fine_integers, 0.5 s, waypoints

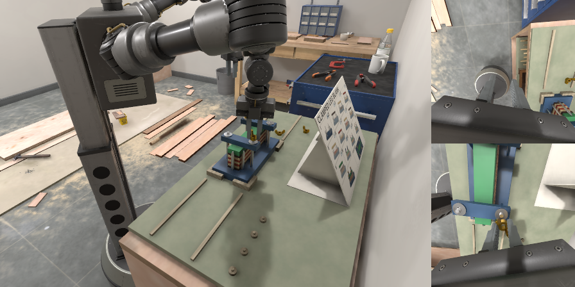R 407 -352 187, 0 0 -100, 87 -50 0, 19. L 530 178 215, 0 0 -100, 40 -92 0, 32. Base. Camera 93 -975 600, 24 81 -54, 95 -30 -2
40707,-35204,18709,27142,15769,1,1868,52996,17767,21482,-30761,-6373,-35,3225,0,0,0

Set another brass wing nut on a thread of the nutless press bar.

41364,-33815,17772,27196,15807,60,47,52974,17784,21513,-30755,-6377,-31,3225,2,0,3
